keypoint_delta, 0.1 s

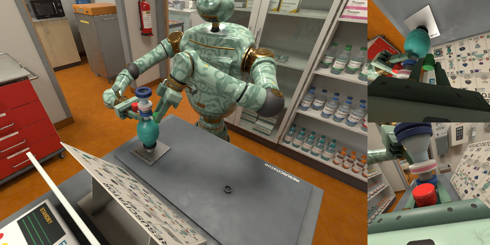R -143 419 590, 80 0 -60, -60 0 -80, 38. L -88 388 553, -49 86 -12, 24 0 -97, 31. Base. Camera 625, 1 61 79, 100 -2 0

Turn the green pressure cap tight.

R500500500495499493506499507 L500501500499499505502499496 B500500500
